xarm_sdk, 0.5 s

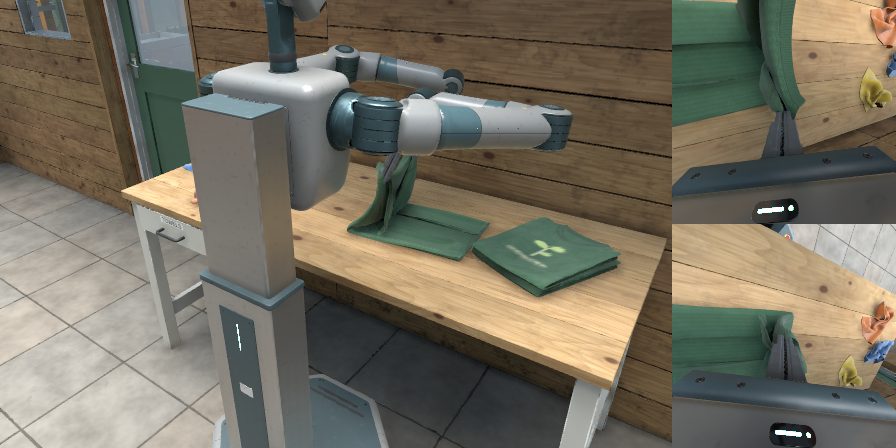R 420 -51 1018, -3 41 -91, -6 91 41, 2. L 656 -31 1018, -2 40 -91, -7 91 40, 2. Base. Camera -851 -820 1648, 70 53 -47, 59 -81 -3
right.set_servo_cartesian([419.5, -51.3, 1017.9, 155.9, -0.4, -176.0])
right.set_gripper_position(15)
left.set_servo_cartesian([656.1, -30.6, 1018.5, 156.1, 0.3, -175.8])
left.set_gripper_position(13)
base.move(0.0, 0.0, 0.0)

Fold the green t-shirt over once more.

right.set_servo_cartesian([418.7, -37.8, 1018.2, 155.8, -0.4, -176.0])
right.set_gripper_position(9)
left.set_servo_cartesian([655.5, -17.5, 1019.2, 156.1, 0.3, -175.8])
left.set_gripper_position(0)
base.move(1.1, -12.1, 0.0)
